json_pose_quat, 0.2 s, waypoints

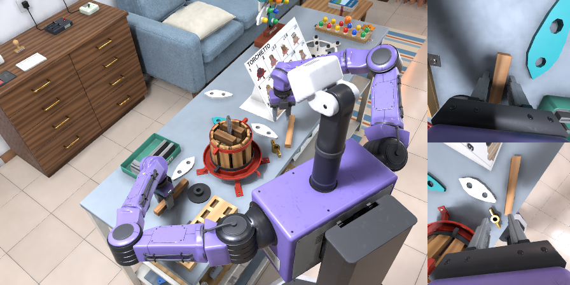R 526 -228 144, 1 1 -100, -46 -89 -1, 40. L 500 318 17, 0 0 -100, 91 40 0, 40. Base. Camera -359 457 1206, 63 -27 -73, -49 -87 -10
{"right": {"position": [0.526, -0.228, 0.144], "rotation": [0.003, -0.971, 0.237, -0.002], "gripper": 0.040}, "left": {"position": [0.500, 0.318, 0.017], "rotation": [0.001, 0.545, 0.838, -0.001], "gripper": 0.040}, "base": [0.000, 0.000, 0.000]}

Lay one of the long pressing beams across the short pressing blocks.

{"right": {"position": [0.517, -0.261, 0.090], "rotation": [0.001, -0.942, 0.335, -0.002]}, "left": {"position": [0.500, 0.318, 0.018]}}
